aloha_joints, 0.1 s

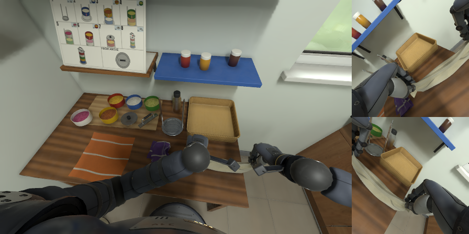R joints 26 82 -60 142 24 -59 68, 361 -264 213, -1 0 -100, 99 13 -1, 0, tips 15 39 125, 22 52 126, 4 51 126, -12 47 122, -28 49 109. L joints 18 3 -61 123 -12 -106 48, 364 -52 213, -1 0 -100, -99 14 1, 0, tips 15 -40 124, 21 -53 126, 4 -53 125, -13 -47 122, -28 -49 109. Torso joints 846. Base. Head 8 52. Camera 124 10 751, 61 9 -79, 14 -99 0
[0.314, 0.044, -1.057, 2.139, -0.215, -1.859, 0.846, 0.00, 0.015, -0.040, 0.124, 0.021, -0.053, 0.126, 0.004, -0.053, 0.125, -0.013, -0.047, 0.122, -0.028, -0.049, 0.109, 0.452, 1.423, -1.046, 2.483, 0.410, -1.023, 1.190, 0.00, 0.015, 0.039, 0.125, 0.022, 0.052, 0.126, 0.004, 0.051, 0.126, -0.012, 0.047, 0.122, -0.028, 0.049, 0.109, 0.846, 0.000, 0.000, 0.000, 0.140, 0.908]

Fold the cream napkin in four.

[0.319, 0.040, -1.053, 2.142, -0.212, -1.866, 0.842, 0.00, 0.017, -0.055, 0.119, 0.020, -0.044, 0.123, 0.004, -0.049, 0.123, -0.013, -0.047, 0.122, -0.028, -0.048, 0.109, 0.458, 1.424, -1.041, 2.486, 0.423, -1.028, 1.185, 0.00, 0.017, 0.058, 0.119, 0.020, 0.041, 0.122, 0.005, 0.045, 0.123, -0.012, 0.047, 0.122, -0.028, 0.049, 0.109, 0.846, 0.000, 0.000, 0.000, 0.142, 0.908]
